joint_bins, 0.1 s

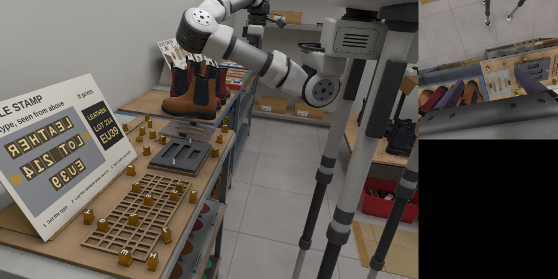R joints -20 107 56 127 55 105 64, 442 -229 316, 0 0 -100, 0 100 0, 110. Torso joints 674. Base. Camera 345 891 502, 19 -89 -42, -97 -23 6

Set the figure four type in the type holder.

128 128 128 128 128 128 128 255 128 140 131 125
